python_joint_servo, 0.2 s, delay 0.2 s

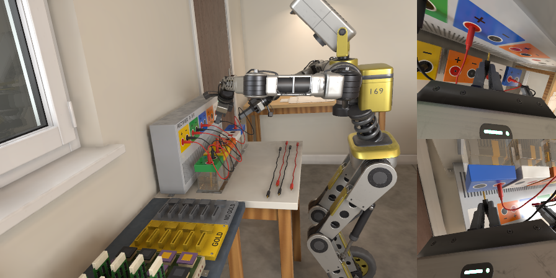R joints 76 77 -98 113 31 -15 51, 525 -276 171, 80 39 -46, -45 89 -3, 11. L joints 96 18 -98 81 82 -54 -104, 581 -20 217, 43 -35 -83, 5 -91 41, 11. Torso joints 371. Base. Camera 144 1418 579, 31 -91 -29, -95 -29 -11
right.servo_j([1.330, 1.348, -1.705, 1.975, 0.540, -0.256, 0.883])
right.gripper.move(0.011)
left.servo_j([1.682, 0.318, -1.713, 1.407, 1.429, -0.946, -1.820])
left.gripper.move(0.011)
torso.move(0.371)
base.move(0.000, 0.000, 0.000)

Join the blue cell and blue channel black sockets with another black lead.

right.servo_j([1.198, 1.307, -1.592, 1.910, 0.371, -0.219, 1.052])
right.gripper.move(0.000)
left.servo_j([1.643, 0.274, -1.685, 1.275, 1.475, -0.917, -1.972])
left.gripper.move(0.000)
